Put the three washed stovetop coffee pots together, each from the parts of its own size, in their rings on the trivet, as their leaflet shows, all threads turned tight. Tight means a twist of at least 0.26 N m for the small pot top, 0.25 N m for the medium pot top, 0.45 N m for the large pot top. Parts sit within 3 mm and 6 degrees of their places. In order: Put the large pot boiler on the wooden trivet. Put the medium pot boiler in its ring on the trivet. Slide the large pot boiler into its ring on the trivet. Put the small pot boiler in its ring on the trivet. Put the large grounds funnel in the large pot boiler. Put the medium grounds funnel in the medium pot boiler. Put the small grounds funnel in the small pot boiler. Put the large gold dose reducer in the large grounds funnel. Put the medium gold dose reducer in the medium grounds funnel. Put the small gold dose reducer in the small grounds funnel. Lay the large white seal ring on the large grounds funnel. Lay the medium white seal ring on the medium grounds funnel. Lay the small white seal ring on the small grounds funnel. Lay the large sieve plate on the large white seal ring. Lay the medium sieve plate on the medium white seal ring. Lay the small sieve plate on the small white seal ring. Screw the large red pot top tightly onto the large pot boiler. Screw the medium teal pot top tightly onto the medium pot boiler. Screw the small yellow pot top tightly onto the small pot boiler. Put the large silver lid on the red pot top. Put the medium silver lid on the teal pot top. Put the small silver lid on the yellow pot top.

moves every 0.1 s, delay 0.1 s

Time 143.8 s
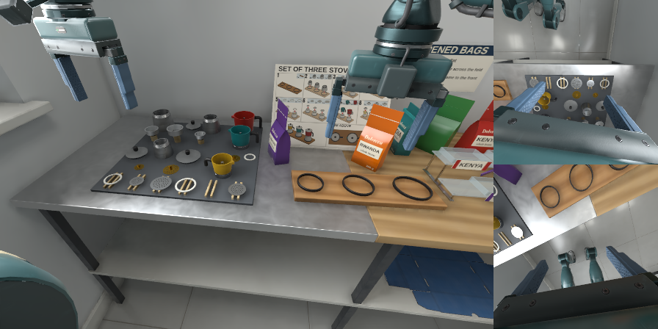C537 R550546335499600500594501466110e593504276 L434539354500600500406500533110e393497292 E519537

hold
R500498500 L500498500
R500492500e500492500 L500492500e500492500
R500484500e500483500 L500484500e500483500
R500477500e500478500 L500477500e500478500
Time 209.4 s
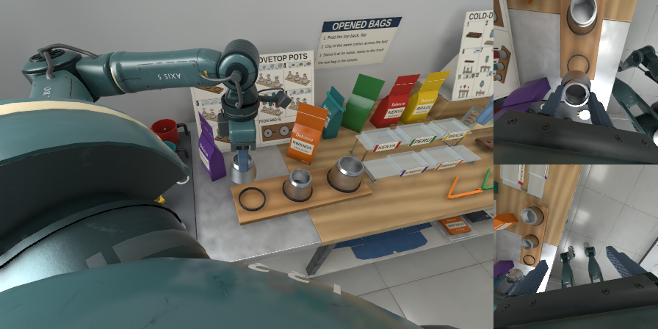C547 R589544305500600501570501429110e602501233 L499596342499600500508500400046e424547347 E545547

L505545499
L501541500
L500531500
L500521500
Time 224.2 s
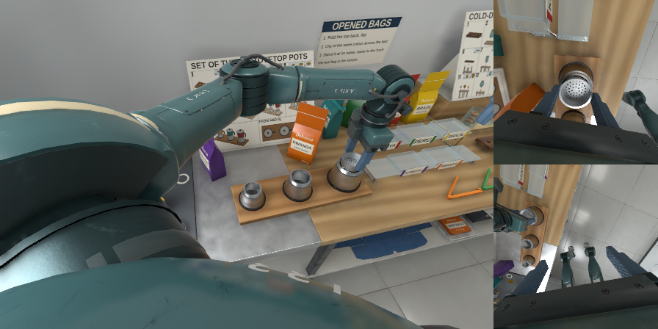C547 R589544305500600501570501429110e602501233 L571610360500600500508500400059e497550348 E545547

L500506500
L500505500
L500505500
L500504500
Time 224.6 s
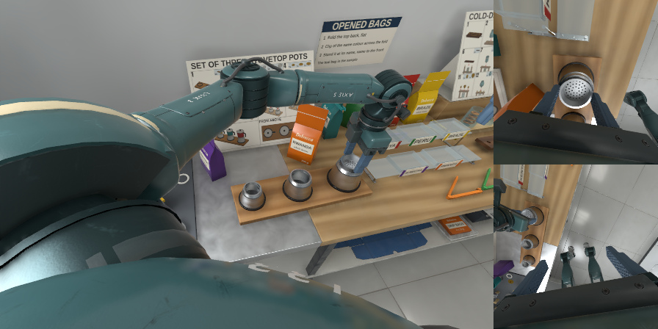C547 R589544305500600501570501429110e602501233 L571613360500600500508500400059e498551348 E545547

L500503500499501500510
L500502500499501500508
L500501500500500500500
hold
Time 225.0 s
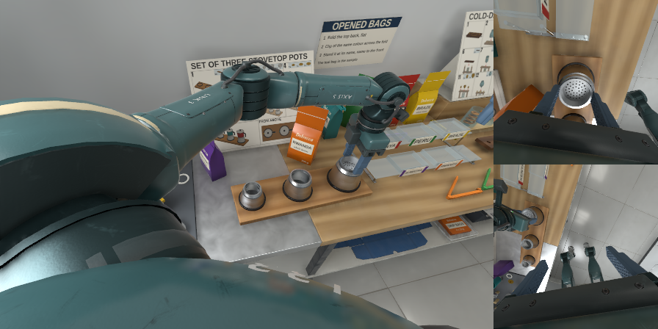C547 R589544305500600501570501429110e602501233 L571614360500600500507500400059e498552347 E545547

hold
hold
hold
hold
L495492498
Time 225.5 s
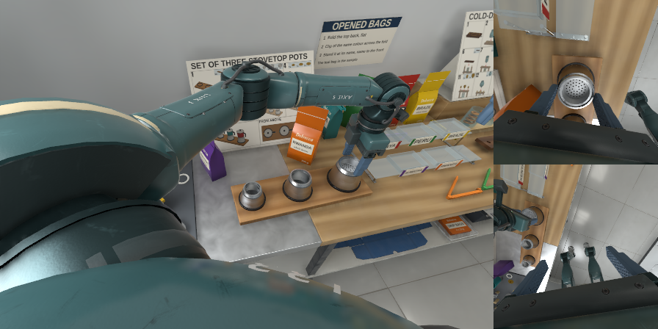C547 R589544305500600501570501429110e602501233 L571614360500600500508500400067e498551348 E545547

L489485496
L474484492
L460489487
L451493484
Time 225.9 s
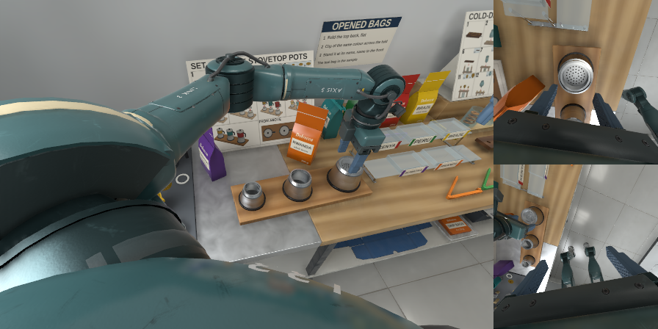C547 R589544305500600501570501429110e602501233 L563609358500600500507500400067e491550351 E545547

L448495483499500500494
L447496484
L446497486
L446498487
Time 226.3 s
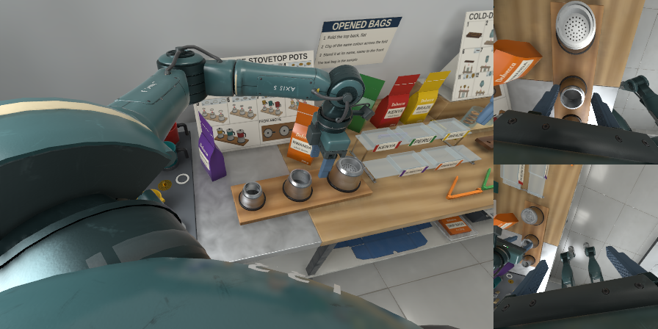C547 R589544305500600501570501429110e602501233 L541606351501600500507500400061e469549356 E545547

L446498487
L445499488e448493493
L445499490e447492489
L445500491e448490485
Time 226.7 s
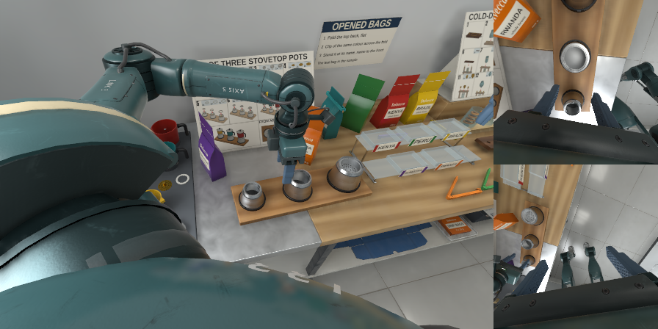C547 R589544305500600501570501429110e602502233 L518606346501600500508500400061e446547355 E545547

L445500491
L445499492
L444500494
L444501495500500501500
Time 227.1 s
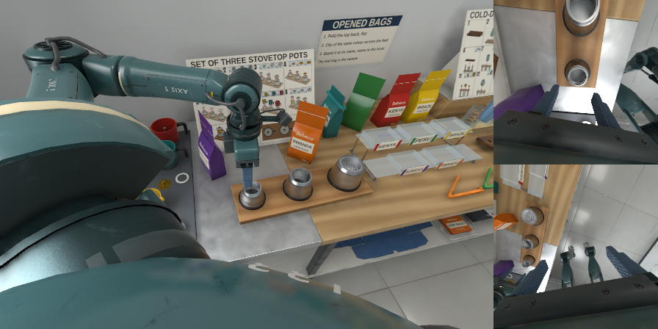C547 R589543305500600501570501429110e602501233 L495604342501600500507500400061e423542346 E545547

L444501496e451484456
L444501497
L444500499
L445501500
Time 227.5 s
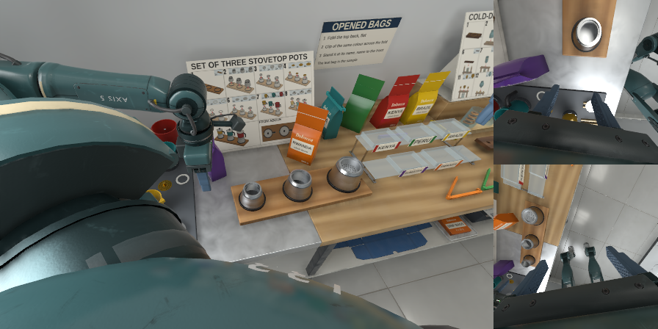C547 R589544305500600501570501429110e602501233 L468605340500600500508500400061e397535321 E545547

L445501500
L444501501
L444501503
L444502504500500501500e490491452
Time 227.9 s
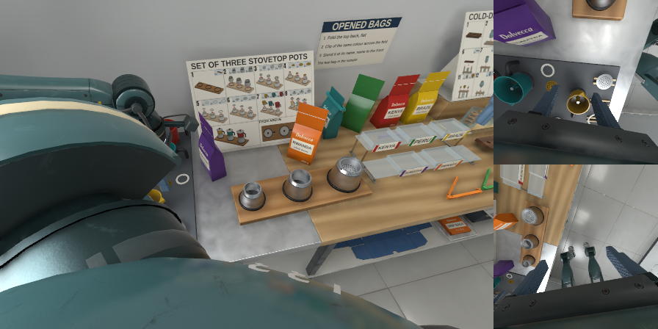C547 R589544305500600501570501429110e602501233 L447605341500600500508500400061e388530303 E545547

L444502505e494494458
L445502506e497495466
L445502506501500501500e499496472
L445503507e500499479
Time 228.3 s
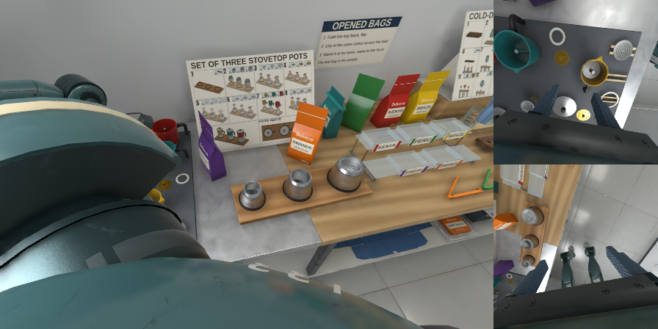C547 R589544305500600501570501429110e602501233 L421606343500600500508500400061e386526281 E545547

L445503509e500501486
L445503510e500503493
L446503510e499506496
L446503511500500501500
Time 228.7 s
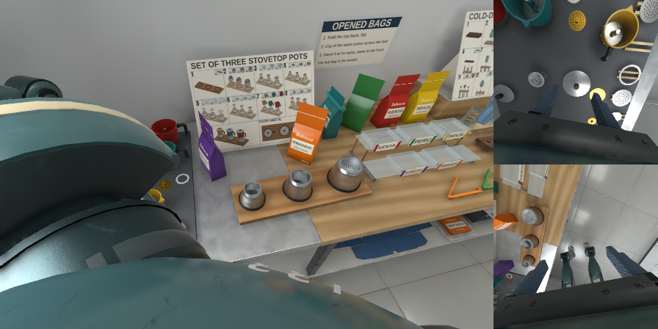C547 R589544305500600501570501429110e602501233 L400607346500600500508500400061e386526277 E545547

L446504512
L446505514
L447505515e499512516
L447506515e499517521
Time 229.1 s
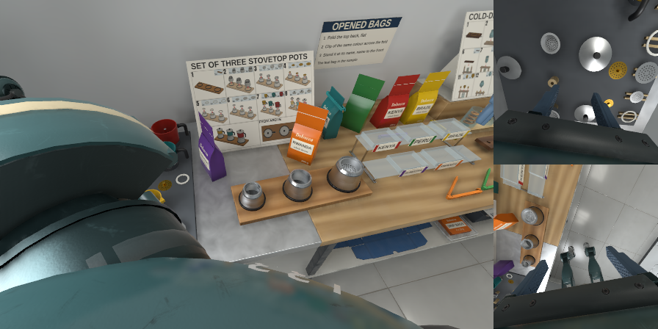C547 R589544305500600501570501429110e602501233 L377609352500600500508500400061e385530280 E545547

L448507515
L455508515
L462509514
L473510510
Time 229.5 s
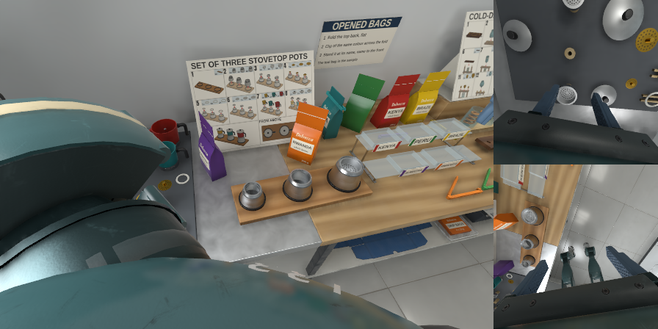C547 R589544305500600501570501429110e602501233 L356612358501600500508500400061e385536290 E545547

L483509506
L492505504
L498501502500500501500
hold
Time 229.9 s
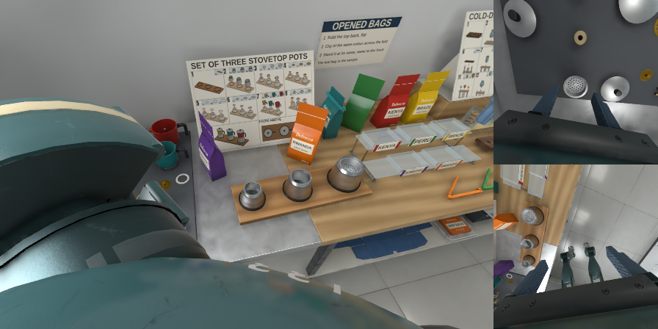C547 R589544305500600501570501429110e602501233 L350615360500600500508500400061e387540298 E545547

hold
L501509500
L501516501
L501516501
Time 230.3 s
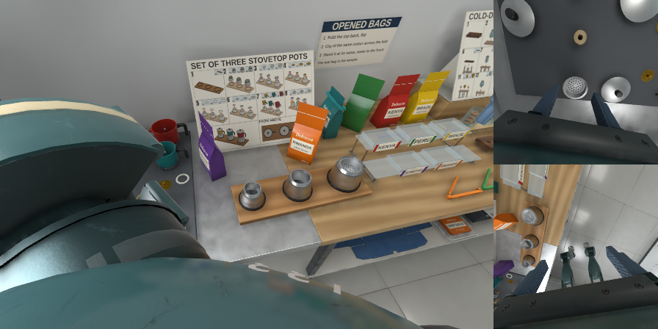C547 R589544305500600501570501429110e602501233 L350617360500600500508500400061e387540298 E545547

L501512501
L501507500
L500502500
hold
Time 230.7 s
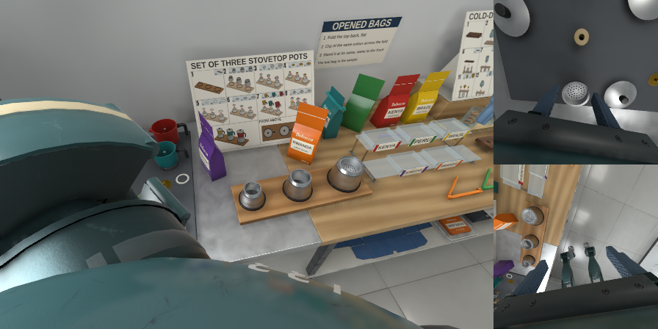C547 R589544305500600501570501429110e602501233 L350621360500600500508500400061e387543299 E545547

L500500499500500500483
L500500500
hold
hold
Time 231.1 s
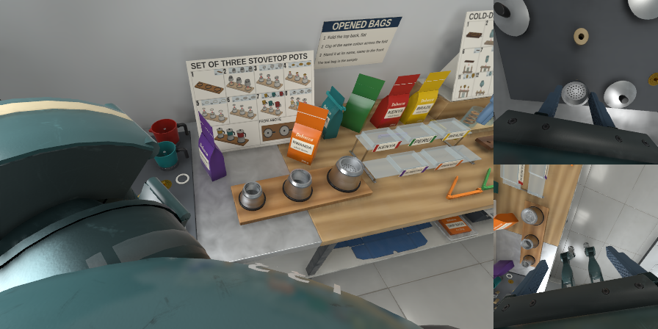C547 R589544305500600501570501429110e602501233 L350621360500600500508500400050e387543299 E545547

hold
L500500500500500500493
L500500500500500500504
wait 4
L500490500
L501478500
L504465501e497486491
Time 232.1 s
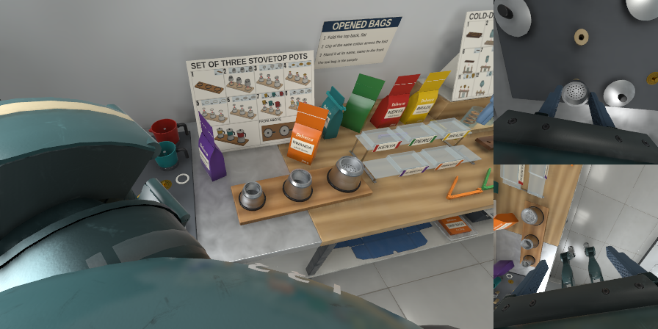C547 R589544305500600501570501429110e602501233 L350617360500600500508500400049e387540298 E545547

L510457503
L521457507
L532462511
L540467513
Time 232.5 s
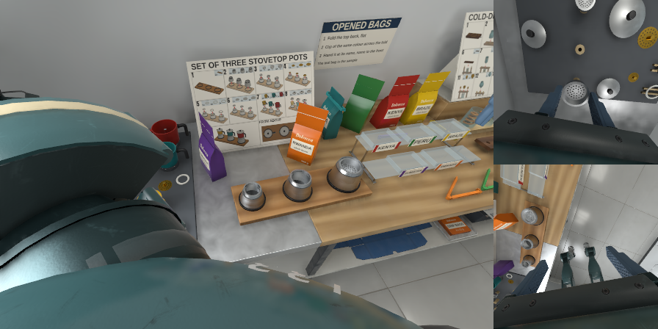C547 R589544305500600501570501429110e602501233 L357602363499600500508500400049e386535295 E545547

L545471514
L547475513e502489501
L549477513e502493503
L549479512e502495505
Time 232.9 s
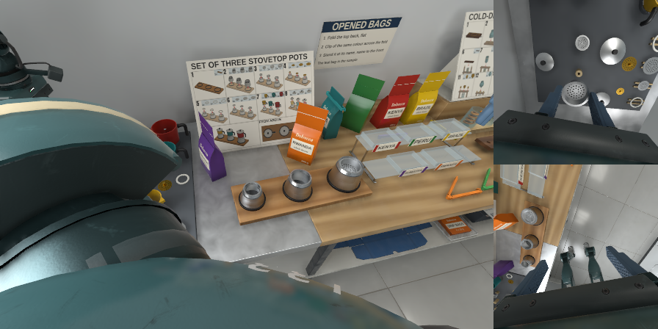C547 R589544305500600501570501429110e602501233 L376589368499600500508500400049e387527294 E545547

L550481511
L551483510
L552484509500500499500
L553485507
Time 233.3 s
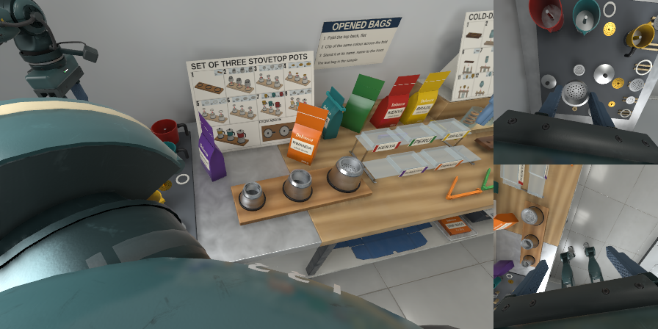C547 R589544305500600501570501429110e602501233 L400581373499600500508500400049e388524299 E545547

L553487506
L553488505e506504520
L554488504
L554489502
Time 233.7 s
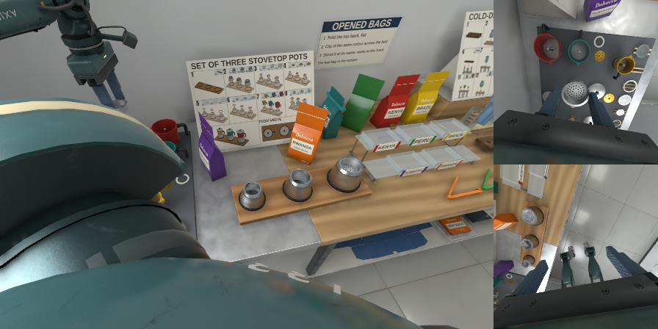C547 R589544305500600501570501429110e602501233 L420576375499600500508500400049e390524305 E545547

L554490500
L554491499
L554492498499500499500
L555493496
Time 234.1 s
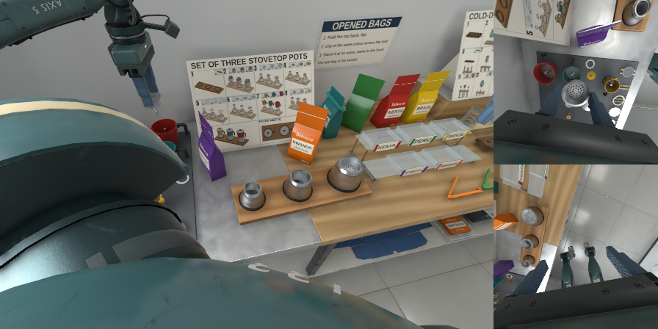C547 R589544305500600501570501429110e602501233 L443571375499600500508500400049e395526316 E545547

L554494495500500499500
L554496493
L554497491
L555498490
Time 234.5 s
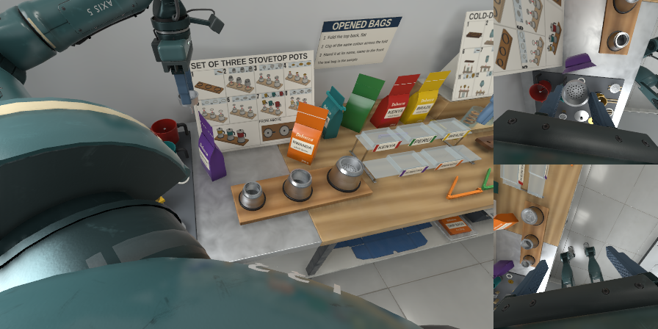C547 R589544305500600501570501429110e602501233 L466569373499600500508500400049e404533331 E545547

L554499489
L553501487e543518530
L553502486e542512525
L553504485e543503522
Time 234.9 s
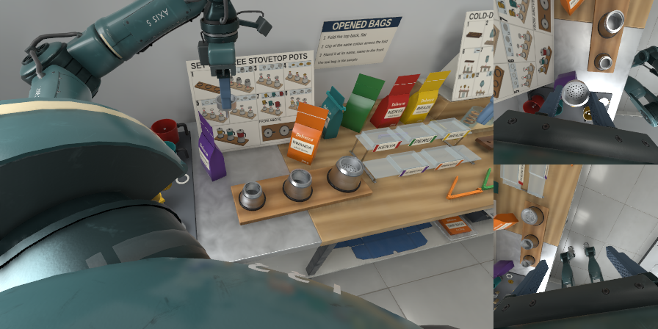C547 R589544305500600501570501429110e602501233 L492569367499600501508501400049e426544348 E545547

L552507483499500499500e541496518
L551508482e537493514
L550511482e540492512
L548517481
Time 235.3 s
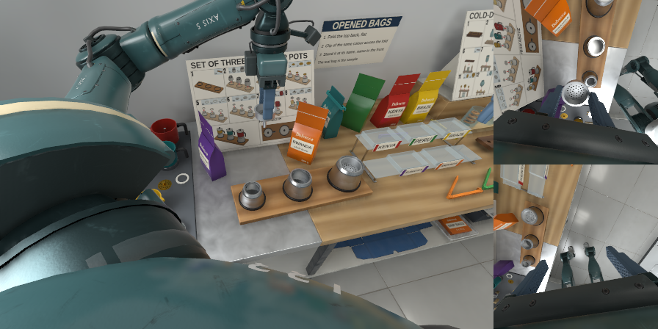C547 R589544305500600501570501429110e602501233 L511572361500600500508500400049e439543354 E545547

L546522481
L542529482
L535535484500500500500
L523544489
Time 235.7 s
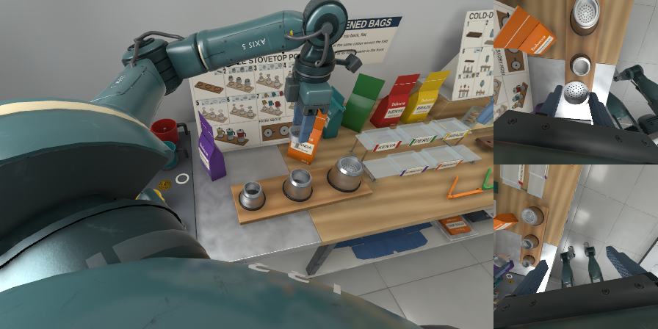C547 R589544305500600501570501429110e602501233 L530583353500600500508500400049e456545357 E545547

L513549494
L505548498
L501541499
L500530500
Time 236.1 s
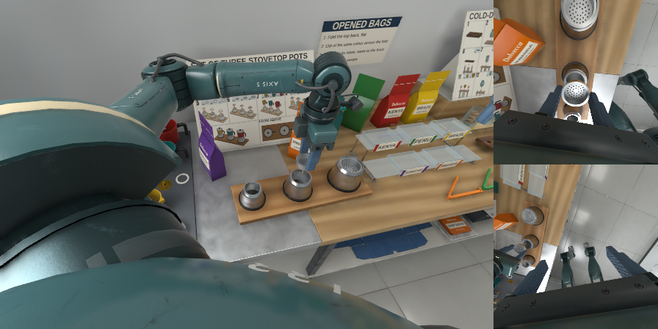C547 R589544305500600501570501429110e602501233 L535604351499600500508500400049e461554356 E545547

L500520500
L500510501
hold
L499500500
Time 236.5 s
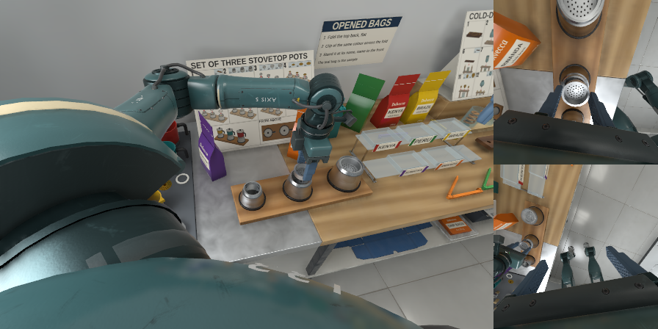C547 R589544305500600501570501429110e602501233 L535610351500600500508500400049e461556355 E545547

hold
hold
L499502501
L499504501
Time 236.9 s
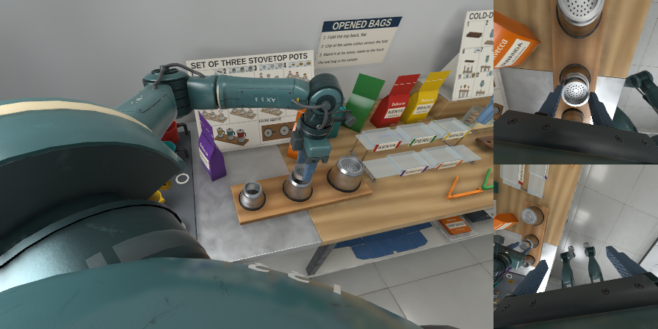C547 R589544305500600501570501429110e602501233 L535610351500600500508500400049e460557355 E545547

L499506501
L499506500
L500506500
L500505500
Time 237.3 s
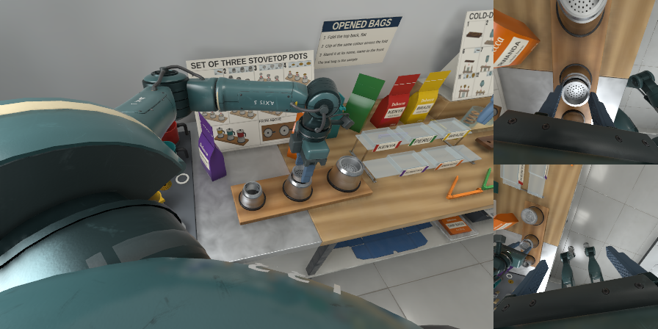C547 R589544305500600501570501429110e602501233 L535613351500600500508500400049e460557355 E545547

L500505500
L500506500
L500506500
L500505500500501500510
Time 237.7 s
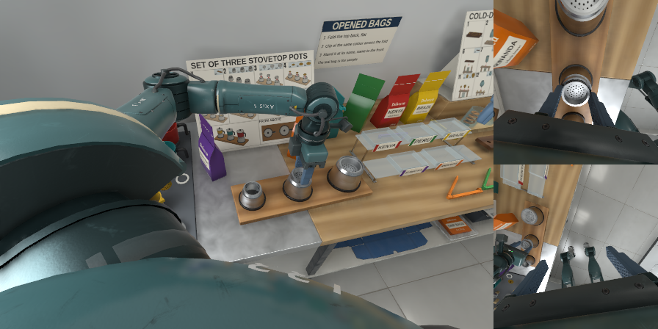C547 R589544305500600501570501429110e602501233 L535615351500600500508500400049e460558355 E545547

L500503500500500500507
hold
hold
hold
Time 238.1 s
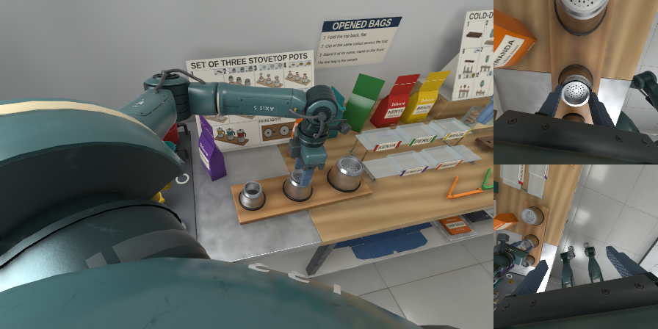C547 R589544305500600501570501429110e602501233 L535616351500600500508500400049e460559355 E545547

hold
hold
hold
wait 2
L497492499
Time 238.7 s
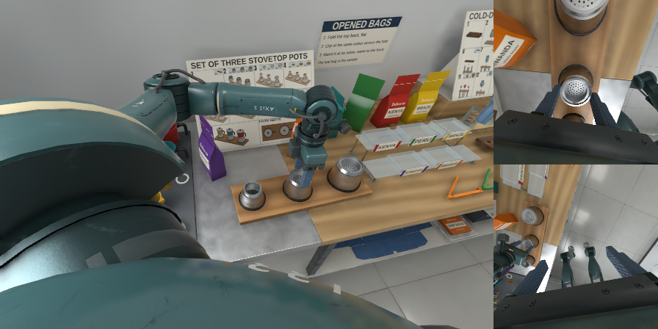C547 R589544305500600501570501429110e602501233 L535616351500600500508500400056e460559355 E545547

L491485497
L477483492
L462487486
L453491485
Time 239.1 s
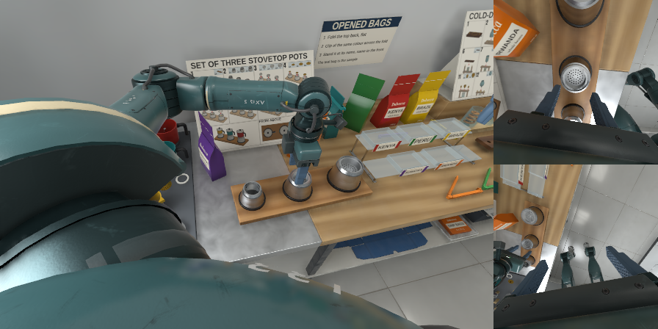C547 R589544305500600501570501429110e602501233 L528610348500600500508500400056e455556355 E545547

L450494485500500500495
L449496487
L448498489
L447498491
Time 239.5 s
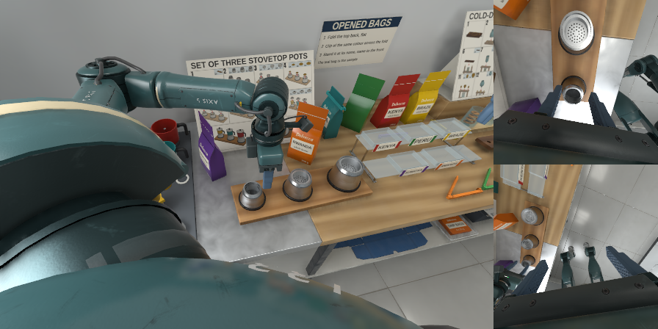C547 R589544305500600501570501429110e602501233 L507608343500600501508501400051e435552351 E545547

L447498493
L447499496
L447500498
L447501500
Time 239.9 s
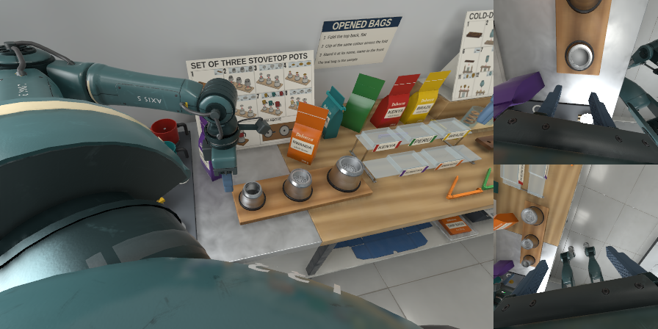C547 R589544305500600501570501429110e602501233 L484607340500600500508500400051e412541339 E545547

L447501503e463470453
L446501506
L447501508
L447502510
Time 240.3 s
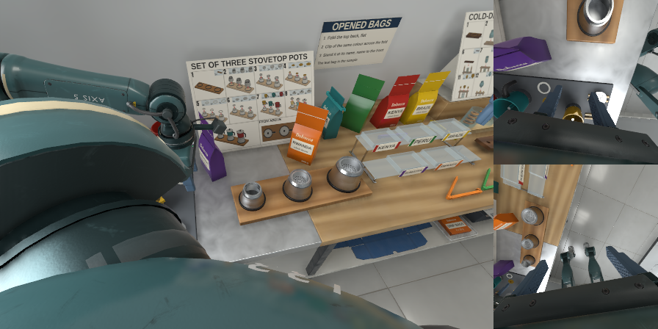C547 R589544305500600501570501429110e602501233 L458608342500600500508500400051e394525314 E545547

L448502513501501501500
L448503515e492487468
L450503517e494493475
L450504519e496497482
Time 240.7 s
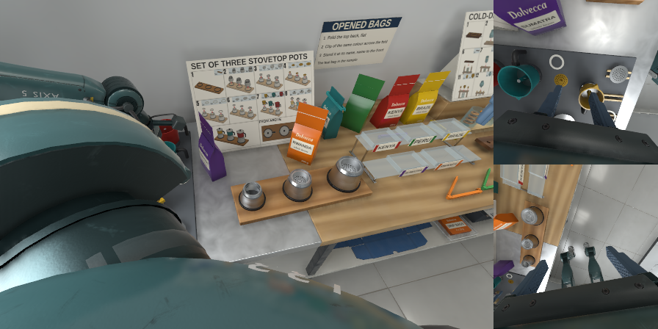C547 R589544305500600501570501429110e602501233 L436609348500600500507500400051e390519300 E545547

L451505521e498500490
L452505523e499502496
L453505525e499505501
L454507526500500501500e500508508
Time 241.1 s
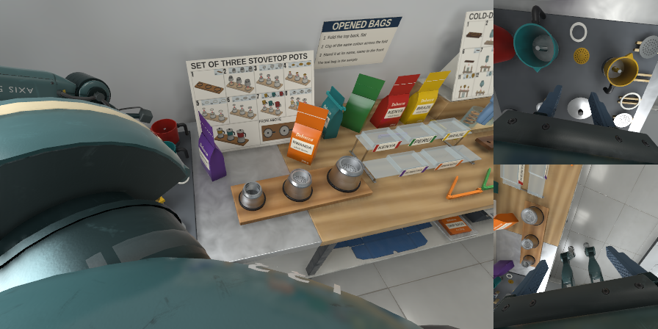C547 R589544305500600501570501429110e602501233 L418610356500600500507500400051e389519297 E545547

L456509527e500511511
L462510526
L470510522
L480510515
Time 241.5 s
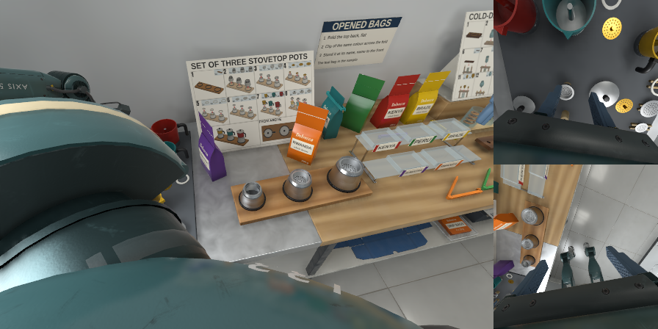C547 R589544305500600501570501429110e602501233 L400615368500600499507499400051e389524303 E545547

L488510509
L495506504
L498502502
hold
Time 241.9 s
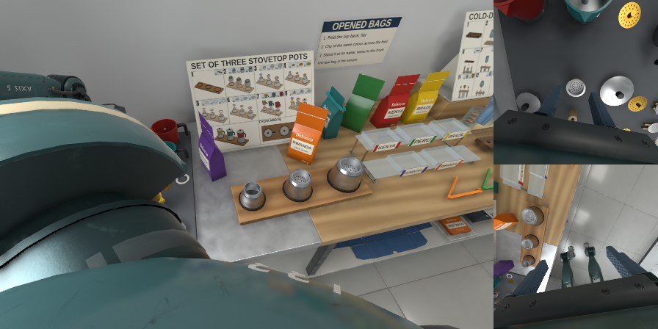C547 R589544305500600501570501429110e602501233 L396618370500600500507500400051e390526305 E545547

hold
L500508499
L500515498
L500515499
L500511500
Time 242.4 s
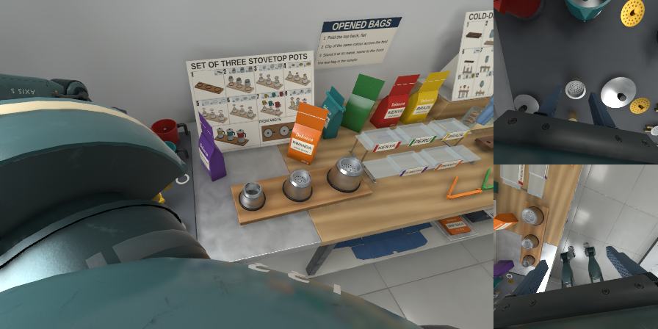C547 R589544305500600501570501429110e602501233 L396621370500600500507500400051e390527306 E545547

L500506500
hold
L500500500
L500500500500500500483
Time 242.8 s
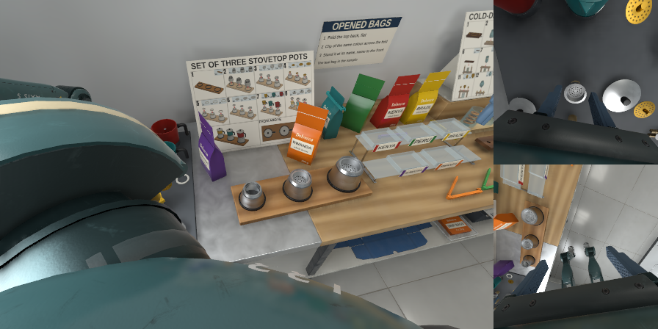C547 R589544305500600501570501429110e602501233 L396624370500600500507500400051e391528308 E545547

hold
hold
hold
hold
L500500500500500500493
L500500500500500500504
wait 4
L500491500
